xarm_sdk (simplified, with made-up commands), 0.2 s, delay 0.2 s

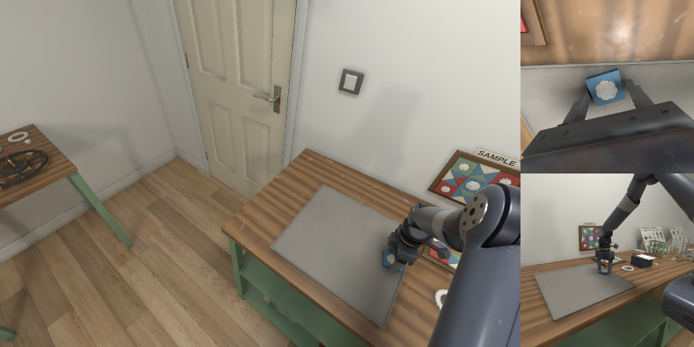R 562 97 27, -3 -1 -100, -96 -29 4, 69. Base. Camera 4 207 771, 55 46 -70, 65 -76 0
arm.set_servo_cartesian([562.2, 97.5, 26.6, 178.0, -0.2, -73.4])
arm.set_gripper_position(532)
base.move(0.0, 0.0, 0.0)

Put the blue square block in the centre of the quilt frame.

arm.set_servo_cartesian([562.4, 97.4, 25.7, 177.9, -0.3, -73.4])
arm.set_gripper_position(398)
